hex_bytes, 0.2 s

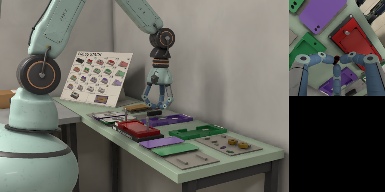R 47 275 1291, -6 100 -3, -71 -2 71, 15, tips 0 -15 132, 14 8 132, -13 7 132. Base. Camera 374, 0 17 98, 100 2 0

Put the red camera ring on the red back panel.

85390480C7F7819549FFF800800800800800800800800800800800800
